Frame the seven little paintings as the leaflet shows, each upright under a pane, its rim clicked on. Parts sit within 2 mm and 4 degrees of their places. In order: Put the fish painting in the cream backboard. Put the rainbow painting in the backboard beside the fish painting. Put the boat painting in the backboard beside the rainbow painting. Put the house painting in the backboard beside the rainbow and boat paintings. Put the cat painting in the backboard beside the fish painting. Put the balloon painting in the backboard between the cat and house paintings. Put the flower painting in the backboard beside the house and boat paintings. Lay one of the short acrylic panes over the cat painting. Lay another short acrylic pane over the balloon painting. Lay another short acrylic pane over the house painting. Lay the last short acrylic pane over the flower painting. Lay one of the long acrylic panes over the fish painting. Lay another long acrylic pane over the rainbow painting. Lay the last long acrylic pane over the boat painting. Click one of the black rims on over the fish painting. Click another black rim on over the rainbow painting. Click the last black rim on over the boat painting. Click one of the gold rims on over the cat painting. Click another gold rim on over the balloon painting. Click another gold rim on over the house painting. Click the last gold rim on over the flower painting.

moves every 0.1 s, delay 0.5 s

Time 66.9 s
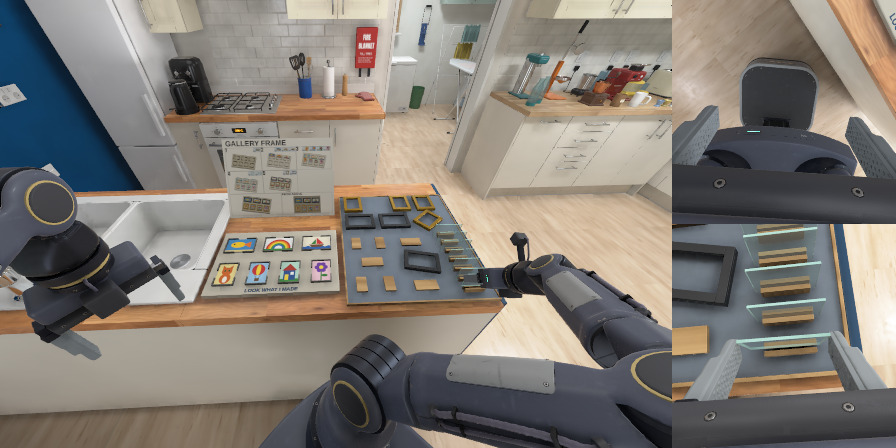C542 R604642354496582557600502504075e573558259 L428595296500600500564500577110e436537218 E450542

R437496513492511514500
R435497512491511515500
R435497511491511514500
R434497509491511514500
R433498508490511514500
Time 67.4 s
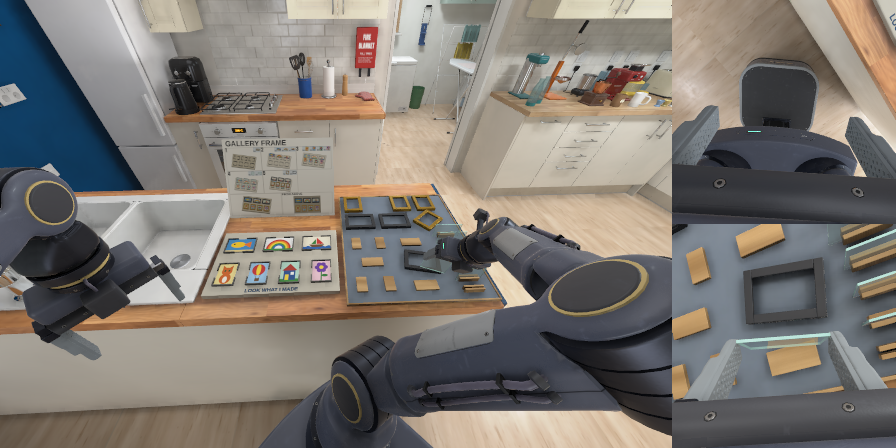C542 R571635363484587547594527481075e556542274 L428595296500600500564500577110e437537218 E450542

R435499507490511513500
R435499505490512513500
R435499503490512513500
R434499503489511512500
R435500502488511511500
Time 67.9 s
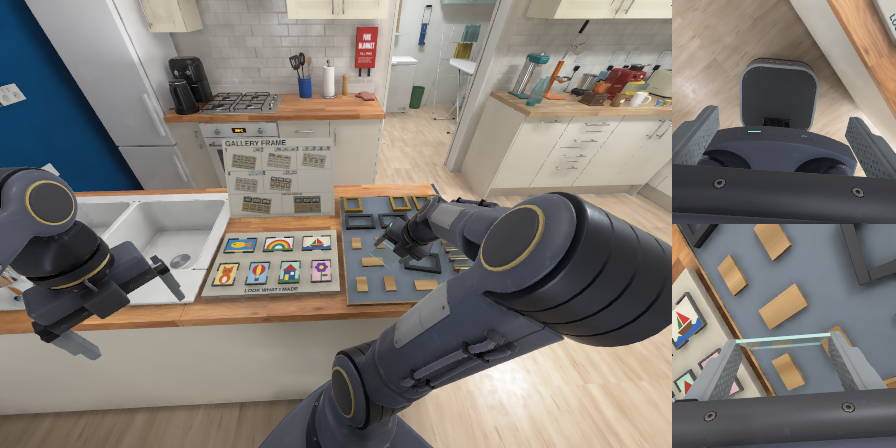C542 R539634369472589537580543458075e549539282 L428595296500600500564500577110e437537218 E450542

R433501500488511512500
R433501498488511512500
R434501497487511511500
R435502496487511510500
R435503495487510510500
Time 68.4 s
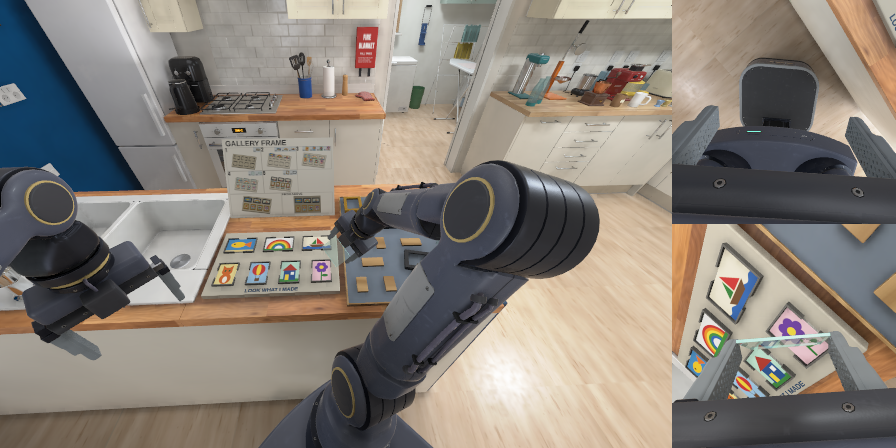C542 R503635371459588525557547432075e544538295 L428595296500600500564500577110e437537218 E450542

R436504493487510510500
R436506492487510509500
R439508492487510508500
R444510492488509508500
R454513492490507507500
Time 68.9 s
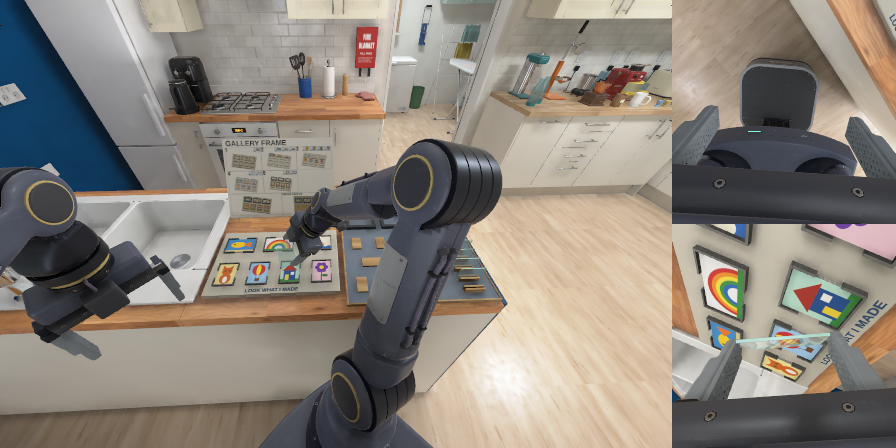C542 R463637370445583512530533410075e531541315 L428595296500600500564500577110e437537218 E450542

R466515494493505505500
R481514497497503503500
R492512499499501501500
R498507500
hold
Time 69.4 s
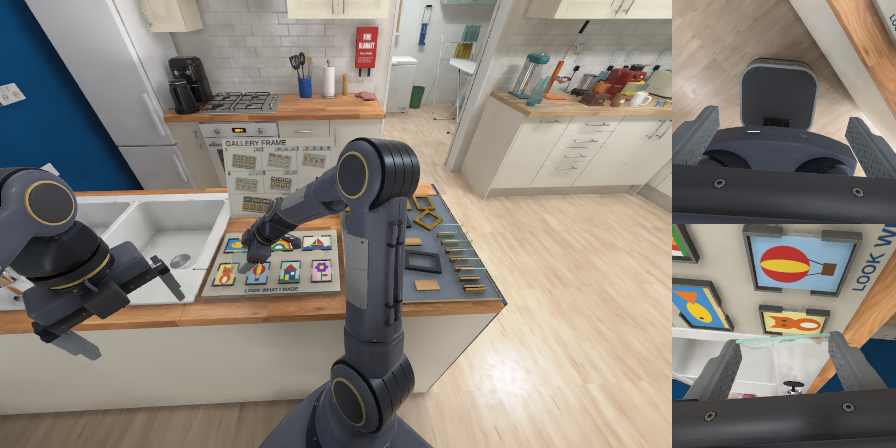C542 R431643365435576502510511401075e515548329 L428595296500600500564500577110e437537218 E450542

hold
hold
hold
hold
R501499498
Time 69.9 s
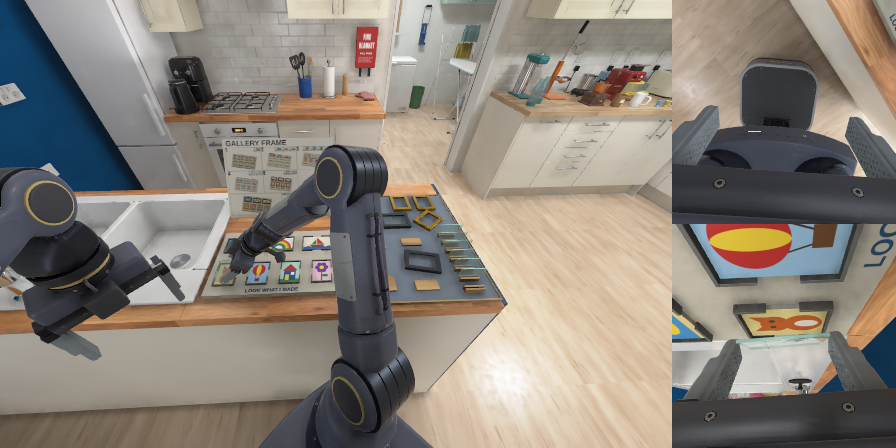C542 R423650364432574500506506400075e511552334 L428595296500600500564500577110e437537218 E450542

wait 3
R501501499
R501502499500500501500
R501503499
R500503499
R499502498
R499501497
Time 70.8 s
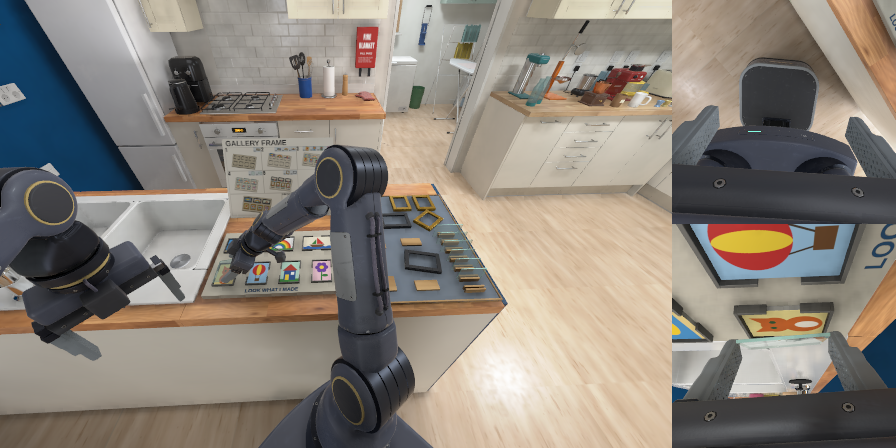C542 R423650364432574501506506400075e511552334 L428595296500600500564500577110e437537218 E450542

R499501497498500501500
R500501499496500502500
R501503499496499505500
R501503499497500507511
R501502500498500506500
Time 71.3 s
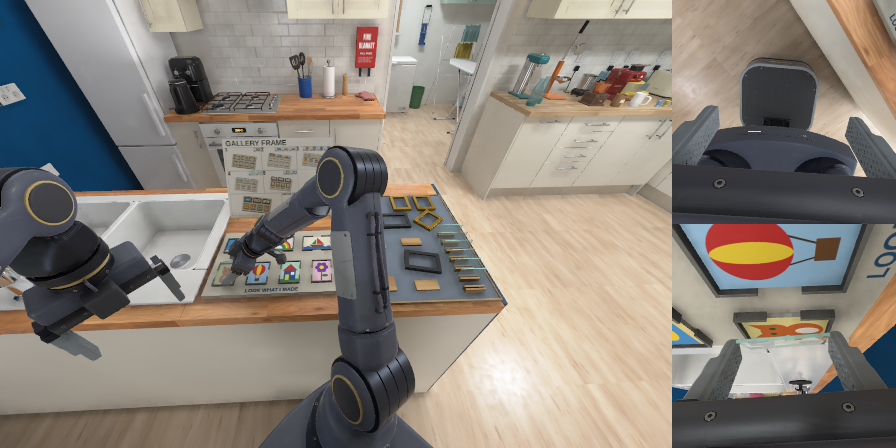C542 R423651364432573500506506400075e511553336 L428595296500600500564500577110e437537218 E450542

hold
R500499499500500501500
hold
hold
hold
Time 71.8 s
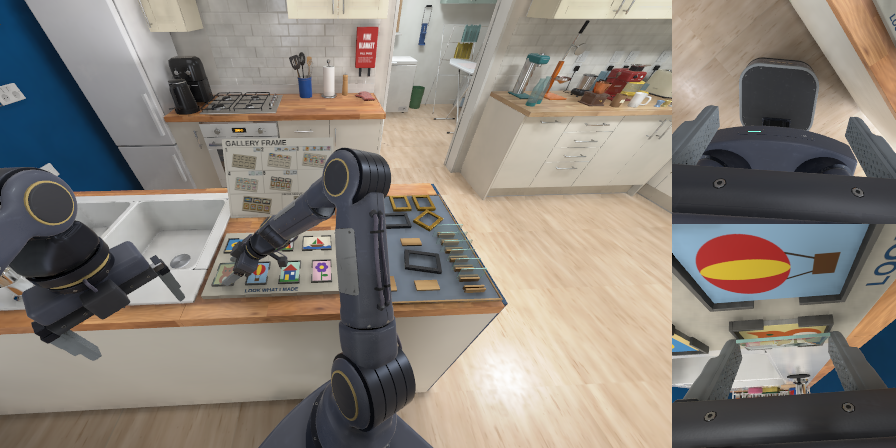C542 R423653364427568496506500400075e515558341 L428595296500600500564500577110e437537218 E450542

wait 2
R502487499501500500500
R506476499502499499504
R523475500506497497500
R542480502511495495500
R556484503515493493500
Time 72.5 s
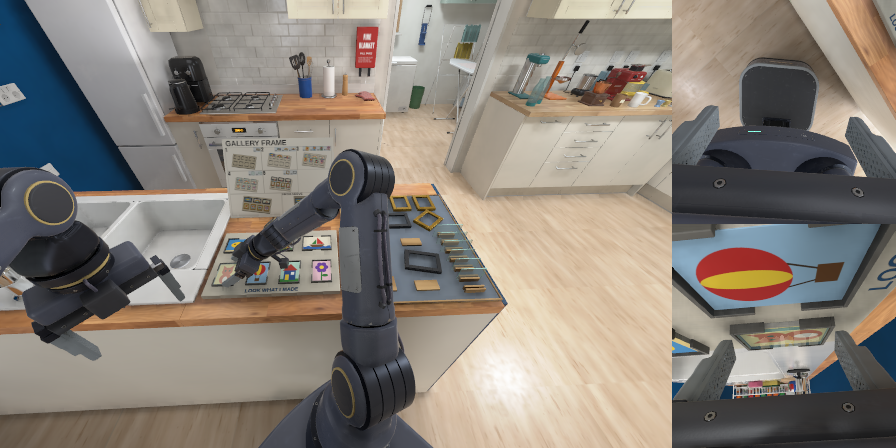C542 R423653364425566496506500400086e516558342 L428595296500600500564500577110e437537218 E450542

R563489503517491491500
R567493503517490490500
R568494503517490490500
R568495502516489490500
R568496501516489489500
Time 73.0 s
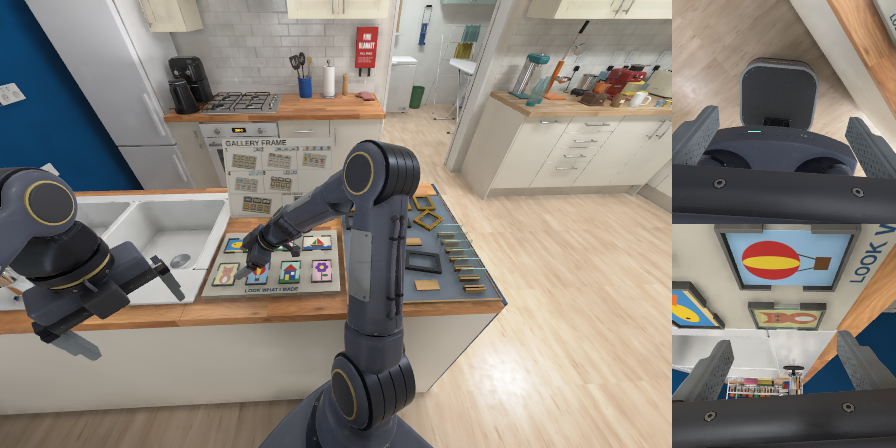C542 R436643365429570500512512401090e522549332 L428595296500600500564500577110e437537218 E450542

R567498500515489488500
R568498500515489488500
R568498500515489488500
R569498499514488487500
R568498498513488486500
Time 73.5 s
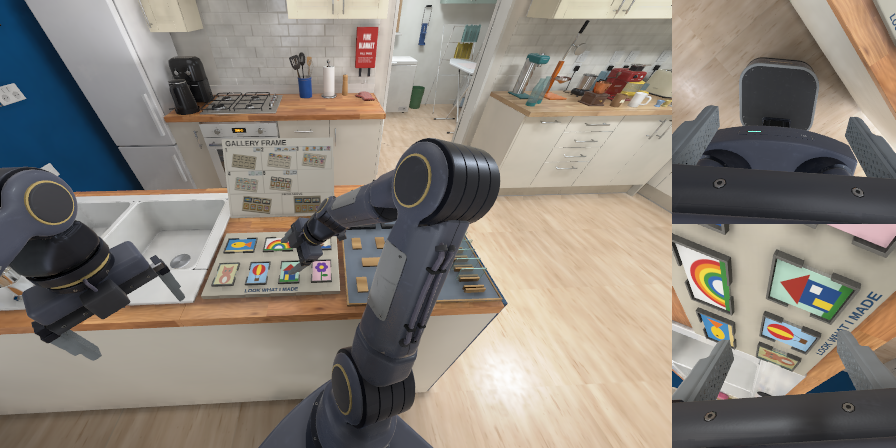C542 R476639367442581514536540416090e538540308 L428595296500600500564500577110e437537218 E450542

R569498498514488486500
R568499497513488486500
R567499497512489486500
R568499497512488485500
R568499496511488485500
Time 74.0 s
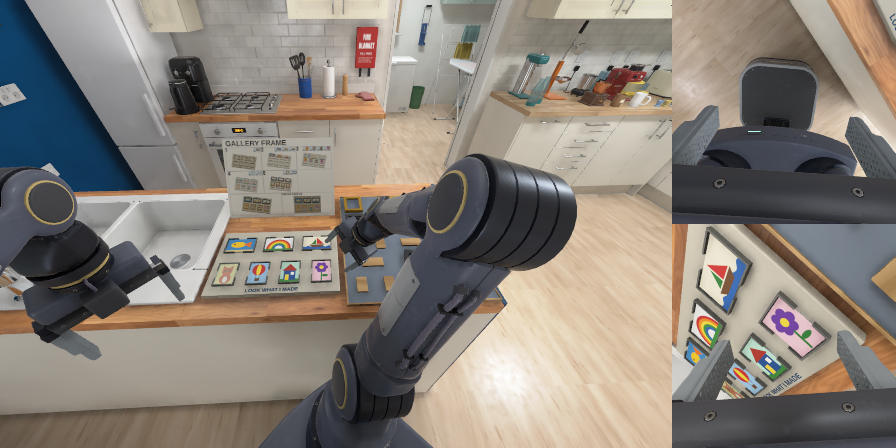C542 R509638368455586525559549436090e541537295 L428595296500600500564500577110e437537218 E450542

R570500495511488484500
R570500494511488484500
R569500494510489483500
R568501493509489483500
R563501493508489484500
